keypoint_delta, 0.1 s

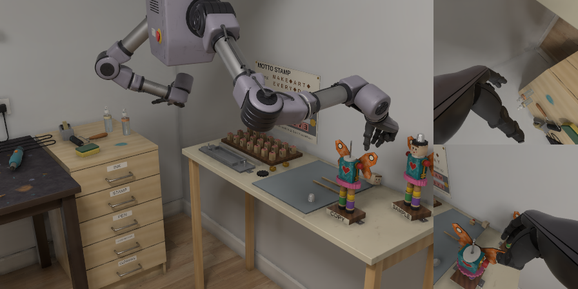R 461 572 1418, -11 96 25, 76 -8 64, 28, tips 15 25 124, 22 69 125, 5 68 125, -11 40 66, -27 38 59. L -261 631 2127, -84 42 33, -45 -24 -86, 96, tips 15 12 123, 26 -105 124, 5 -106 125, -16 -106 122, -40 -102 103. Base. Camera 1643, -1 37 93, 100 3 0

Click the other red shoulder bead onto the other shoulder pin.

R501494498497501498504500503t500501500i500500500m500500500r500500500l500500500 L500500500 B500500500
